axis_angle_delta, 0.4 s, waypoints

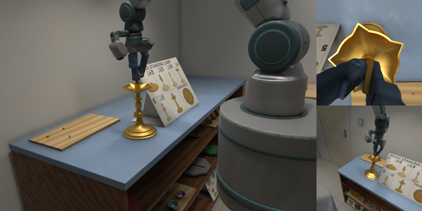R 564 12 245, 0 0 -100, 11 99 0, 6. Base. Camera -176 711 439, 64 -71 -30, -75 -66 -3

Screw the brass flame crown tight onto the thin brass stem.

position: 0.3 -0.2 0.0; rotation: 0.01 0.00 -1.00 51.8; gripper: 0.0
base: 0.0 0.0 0.0
